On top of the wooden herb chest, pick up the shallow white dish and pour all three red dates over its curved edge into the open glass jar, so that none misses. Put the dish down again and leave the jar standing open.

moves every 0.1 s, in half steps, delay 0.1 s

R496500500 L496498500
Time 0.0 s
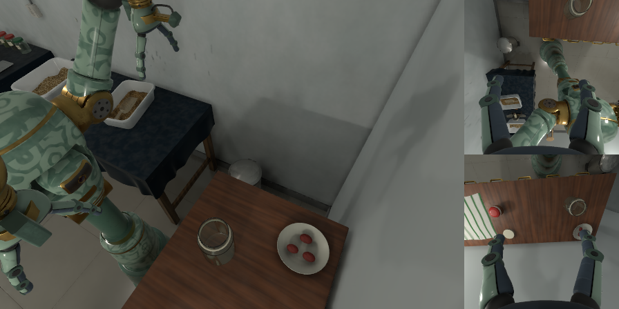C552 R447570275500600500549500587083t500451596i500549597e388549278 L463564357500600500451500413083t500550596i500451597e429547404

hold
L498500506498498500500
L501504518496496500500
L506506530492492498500e510520527
L510510541490488499500e514530539
L517516553486484499500e515538549
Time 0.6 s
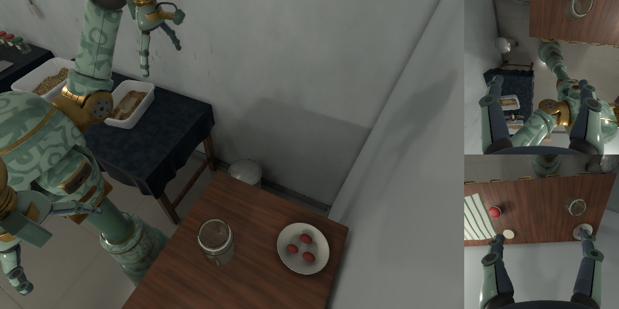C552 R447570274500600500549500587083t500451596i500549597e388549278 L464565361500600497453497412083t500550596i500451597e430549408

L524522561482478497500e511548557
L534532570478470497500e510560562
L549546577472458496500
L569564582464446494500
L585586585460438494500e506600562
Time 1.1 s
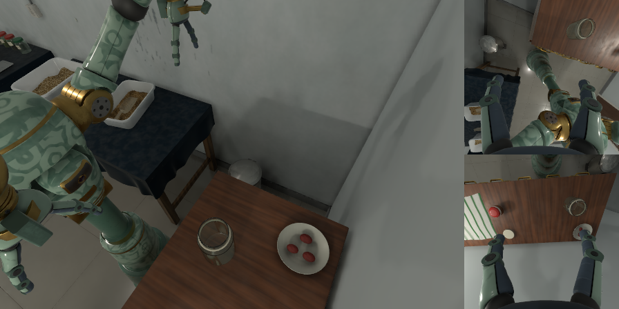C552 R448570275500600500549500587083t500450596i500549597e388549278 L474573378505597478477480405083t500550596i500451597e433565425

L597610576460434498500e509608548
L599628552462436500500e514612531
L595640520464444502500e525616513
L585646485468454502500e532614494
L575642447472466502500e539606476
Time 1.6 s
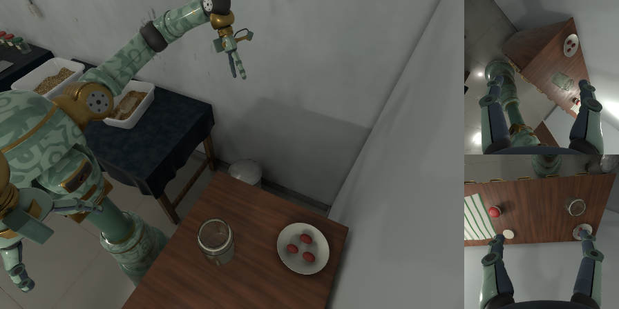C552 R448570275500600500549500587083t500450596i500549597e388549278 L501604394527584453530446421083t500550596i500451597e436595436

R494498498 L561630414478476499500e542596459
L547608387482486497500e547584445
L534588368484494495500e548570435
L522564360485500491500e544556431
L508544363487504491500e540542431
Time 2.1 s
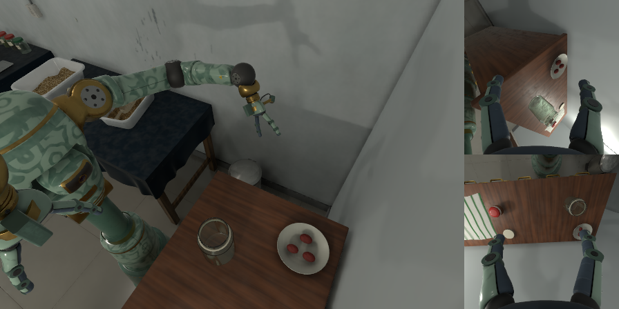C552 R448570275500600500550500587083t500450596i500549597e388549278 L518637369537572442543431442083t500550596i500451597e448619424

L496528374489508491500e534528436
L492516392491508488500e529518444
L489508415493508490500e521512455
L488502441496506492500e516508465
L492498468
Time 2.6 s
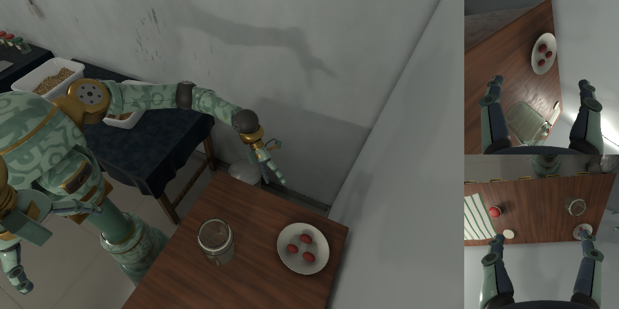C552 R448570275500600500549500587083t500450596i500549597e388549279 L518644337540563433533422447083t500550596i500451597e456626409

L493498488
hold
hold
hold
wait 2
L492496498
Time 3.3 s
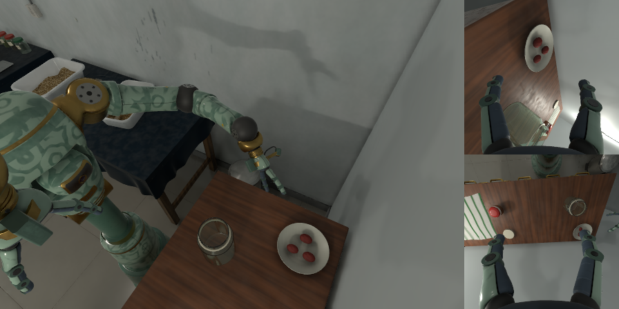C552 R448570275500600500549500587083t500450596i500549597e388549279 L518644332540562432531421447083t500550596i500451597e456627407

hold
hold
hold
L498504496t500492500i500511500
L500510492t500488500i500512500
L503518488t500489500i500511500
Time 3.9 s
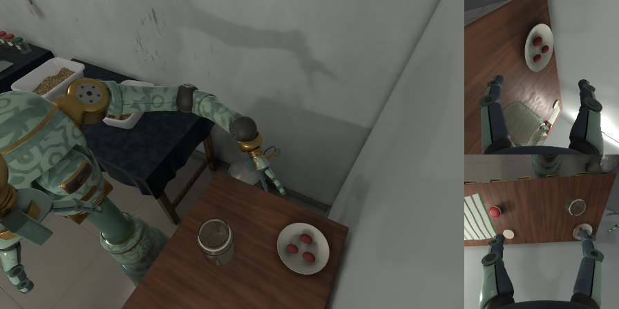C552 R448570275500600500549500587083t500450596i500549597e388549279 L517645332540562432531421447083t500548597i500453597e456627407

L505524486t500491499i500510499
L503528486t500493500i500511500
L503530486t500494500i500511500
L503530486t500495500i500512500
L503530488t500494500i500512500
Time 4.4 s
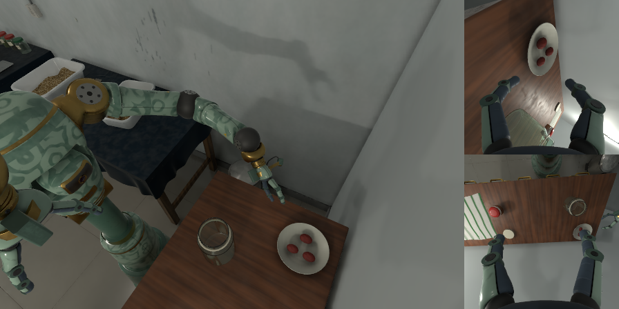C552 R448570275500600500549500587083t500450596i500549597e388549279 L519652329540562432532421447050t500532597i500471597e457630402

L503530488t500493500i500512500
L501528490t500492500i500505500
L499524490t500491500i500505500
L500520494t500492500
L500516494t500489497i500519493
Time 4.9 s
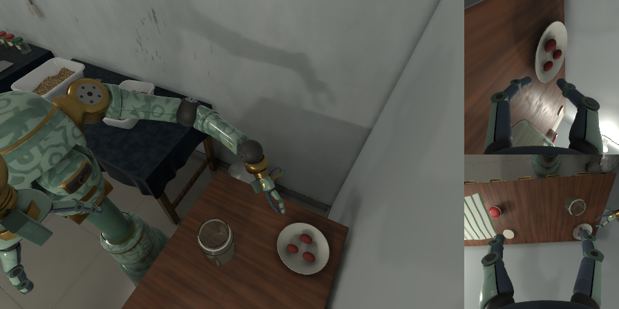C552 R448570275500600500549500587083t500450596i500549597e388549279 L521660326540562432531421447027t500522597i500484597e457633398

L498510496t500495500i500502500
Lt500488495i500516492
Lt500500501i500493502
Li500493502
hold
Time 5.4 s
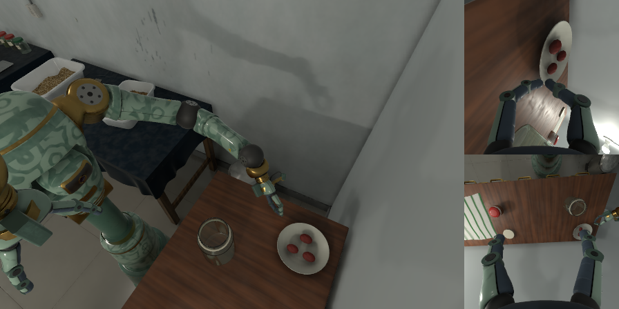C552 R448570275500600500549500587083t500450596i500549597e388549279 L522663325540562432531421447001t500509594i500497593e457634397

L498500498
L503506490
L511512481
L515516477
L515518475
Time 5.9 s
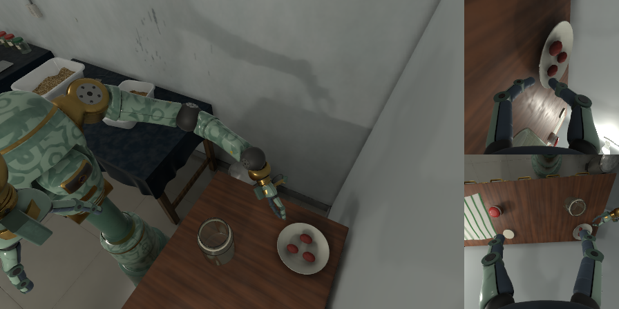C552 R448570275500600500549500587083t500450596i500549597e388549279 L523665323540562432531421447015t500513596i500487596e457635393

L511516477
L507514480
L505510484
L503506488
L500502492
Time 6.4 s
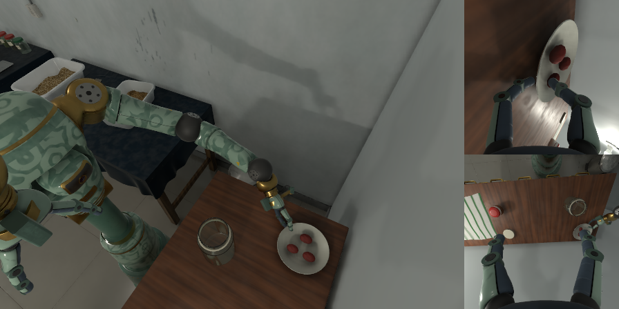C552 R448570275500600500549500587083t500450596i500549597e387549278 L527669317540562432531421447015t500513596i500487596e458636383

L498500496
L496500500
hold
hold
L496500500t500496500i500503500
L494500500
